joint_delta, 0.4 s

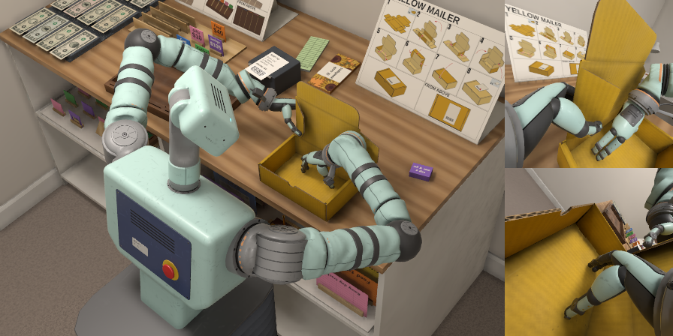R joints 68 40 -56 99 98 -69 -9, 498 -7 813, 10 2 -99, 2 100 2, 80, tips 13 -7 104, 18 86 105, 4 86 105. L joints 106 66 -113 103 32 18 121, 535 64 919, -30 -80 -52, -94 34 2, 28, tips 12 -21 104, 18 -60 105, 4 -63 105. Torso joints 172. Base. Camera -508 -832 2230, 47 50 -72, 67 -74 -8

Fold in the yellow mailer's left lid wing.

R501494492491498494501498t503502501i499499501m501502501 L500492502493502499502482t501488497i500508499m500505499 B500500500
